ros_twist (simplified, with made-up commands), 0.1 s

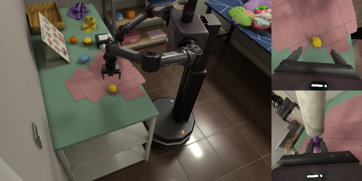R 511 -145 897, 28 89 -35, 67 -44 -59, 20. L 541 87 943, -2 -19 -98, -100 9 0, 100. Base. Camera 564 1160 2015, -12 -65 -75, -99 14 4

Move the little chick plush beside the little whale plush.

right_twist: {linear: {x: 0.002, y: 0.176, z: -0.071}, angular: {x: 0.02, y: -0.07, z: 0.00}}
right_gripper: {position: 0.000}
left_twist: {linear: {x: -0.054, y: -0.014, z: -0.026}, angular: {x: 0.02, y: -0.36, z: 1.56}}
left_gripper: {position: 0.100}
cmd_vel: {linear: {x: 0.000, y: 0.000}, angular: {z: 0.00}}
